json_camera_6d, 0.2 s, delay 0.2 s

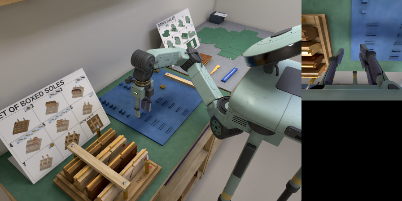R -38 42 1008, -4 77 64, 58 -50 64, 46. Base. Camera 831, 3 -77 -64
{"arm": {"position": [-0.038, 0.042, 1.008], "rotation": [-0.814, -0.396, 0.424, 0.579, -0.503, 0.641], "gripper": 0.046}, "base": [0.000, 0.000, 0.000]}

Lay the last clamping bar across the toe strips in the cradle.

{"arm": {"position": [0.015, -0.003, 1.086], "rotation": [-0.819, -0.388, 0.422, 0.572, -0.512, 0.641], "gripper": 0.046}, "base": [0.000, 0.000, 0.000]}
